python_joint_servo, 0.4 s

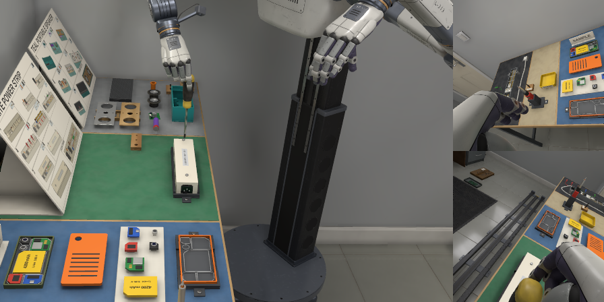R joints 78 49 -102 117 86 -37 5, 408 -58 236, -24 12 -96, 45 90 0, 14, tips 15 26 124, 15 67 125, 6 45 63, -10 43 56, -22 41 51. L joints -8 75 40 120 77 -90 19, 429 455 466, 0 0 -100, -100 0 0, 96, tips 15 12 123, 21 -106 124, 4 -106 125, -13 -107 122, -28 -104 102. Torso joints 879. Base. Camera 1273 1106 846, -58 -65 -49, -78 62 10
right.servo_j([1.363, 0.849, -1.777, 2.039, 1.501, -0.642, 0.092])
right.gripper.move(0.014)
right.move_thumb(0.015, 0.026, 0.124)
right.move_index(0.015, 0.067, 0.125)
right.move_middle(0.006, 0.045, 0.063)
right.move_ring(-0.010, 0.043, 0.056)
right.move_little(-0.022, 0.041, 0.051)
left.servo_j([-0.143, 1.302, 0.695, 2.086, 1.352, -1.567, 0.332])
left.gripper.move(0.096)
left.move_thumb(0.015, 0.012, 0.123)
left.move_index(0.021, -0.106, 0.124)
left.move_middle(0.004, -0.106, 0.125)
left.move_ring(-0.013, -0.107, 0.122)
left.move_little(-0.028, -0.104, 0.102)
torso.move(0.879)
base.move(0.000, 0.000, 0.000)

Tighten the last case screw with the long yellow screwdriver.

right.servo_j([1.266, 0.639, -1.583, 1.721, 1.973, -1.136, -0.834])
right.gripper.move(0.001)
right.move_thumb(0.017, 0.051, 0.116)
right.move_index(0.019, 0.043, 0.116)
right.move_middle(0.006, 0.045, 0.064)
right.move_ring(-0.010, 0.042, 0.057)
right.move_little(-0.022, 0.041, 0.052)
left.servo_j([-0.143, 1.300, 0.695, 2.084, 1.352, -1.567, 0.329])
